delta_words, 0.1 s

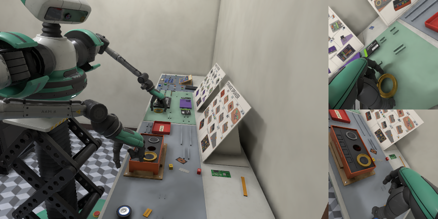R -85 417 589, 0 100 0, 87 0 49, 40, tips 15 8 125, 15 84 126, 6 43 74, -10 40 66, -21 39 60. L -8 529 1323, 1 100 0, -100 1 8, 45, tips 15 -6 125, 15 -88 125, 7 -44 74, -10 -41 66, -22 -39 59. Base. Camera 1347, 2 37 93, 100 -5 0

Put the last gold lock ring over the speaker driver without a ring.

R right 0 close 1t499500500m500500500r500500500l500500500 L left 1 tipaway 0 open 1t500501500m500500500r500501501l500500500 B500500500
